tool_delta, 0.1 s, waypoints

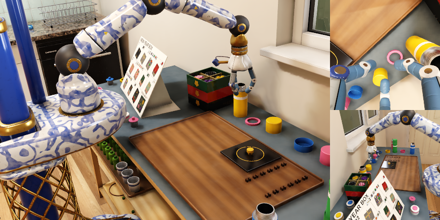R 248 560 1300, 3 100 1, 70 -3 72, 36, tips 0 -26 146, 23 13 146, -22 13 146. Base. Camera 725, -4 43 90, 100 8 0

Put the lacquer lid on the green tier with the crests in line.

R460459522499500497491t500503499i497498499m504498499 B500500500
